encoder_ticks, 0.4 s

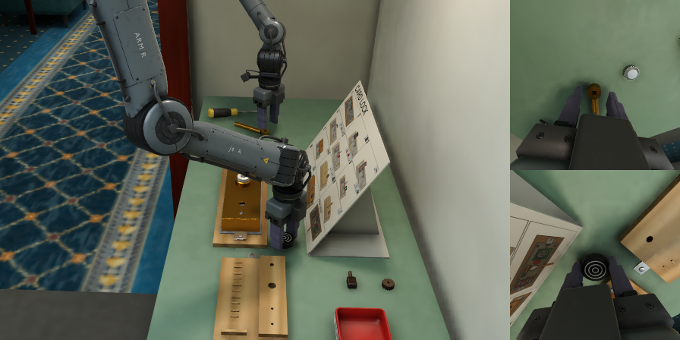R joints 9 13 -39 65 -33 -60 108, 355 -124 22, 0 0 -100, -64 -76 0, 47. L joints 28 55 -80 76 -39 -20 55, 315 406 52, 0 0 -100, -68 -73 0, 44. Torso joints 740. Base. Camera 288 -1109 849, -1 84 -54, 100 2 2
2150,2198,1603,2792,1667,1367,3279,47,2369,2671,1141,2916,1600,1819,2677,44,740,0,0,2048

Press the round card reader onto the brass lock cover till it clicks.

2129,2202,1628,2846,1638,1329,3294,38,2369,2671,1141,2916,1600,1819,2677,44,740,0,0,2048
